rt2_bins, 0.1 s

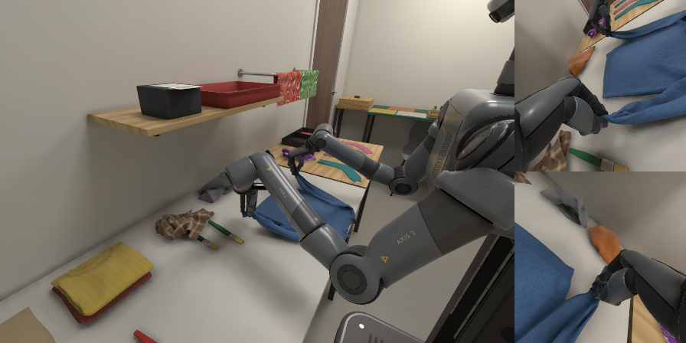R 586 -249 854, 0 -1 -100, 100 4 0, 0, tips 15 37 124, 24 51 125, 6 50 125, -13 48 121. L 586 124 851, -1 0 -100, -45 89 0, 0, tips 15 -36 124, 24 -50 125, 6 -52 126, -13 -47 121. Base. Camera 232 672 1317, 47 -77 -43, -85 -53 2

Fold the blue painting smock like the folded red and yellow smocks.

0 124 119 133 128 128 122 255 128 128 128 128 128 128 128 128 128 128 128 128 125 135 134 128 128 136 255 128 128 128 128 128 128 128 128 128 128 128 128 128 128 128
